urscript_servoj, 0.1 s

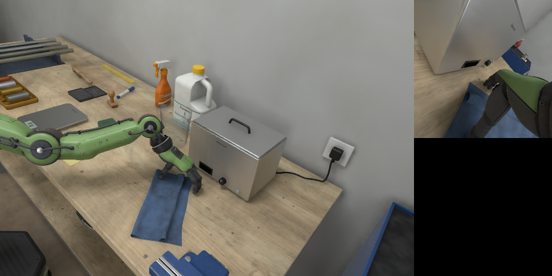R joints 51 42 47 -74 33, 575 -641 12, -7 -7 -100, 46 -89 3, 96, tips 17 -21 119, 21 106 124, 4 106 125, -12 103 122. Torso joints 654. Camera 70 -1100 663, 66 49 -56, 65 -75 11
servoj([0.8915, 0.7321, 0.8140, -1.2959, 0.5812])
rq_move(0)
set_thumb([0.017, -0.021, 0.119])
set_index([0.021, 0.106, 0.124])
set_middle([0.004, 0.106, 0.125])
set_ring([-0.012, 0.103, 0.122])
set_torso([0.654])

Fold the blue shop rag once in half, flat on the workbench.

servoj([0.9125, 0.7322, 0.7806, -1.2794, 0.5727])
set_thumb([0.017, -0.019, 0.120])
set_ring([-0.012, 0.107, 0.122])
